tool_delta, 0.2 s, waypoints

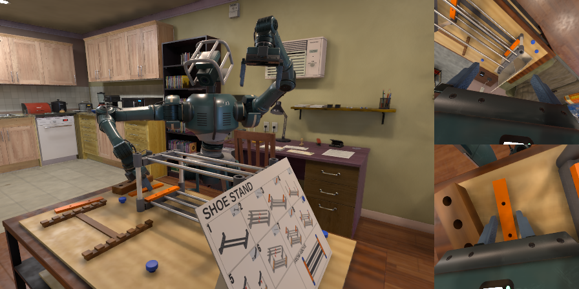R -316 408 1043, 31 88 35, 76 0 -66, 40. L 145 -34 866, -14 94 -31, 97 7 -22, 110. Base. Camera 436, 0 20 98, 100 0 0

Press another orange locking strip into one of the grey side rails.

R500500500500500500460 L500500500500500500500 B500500500
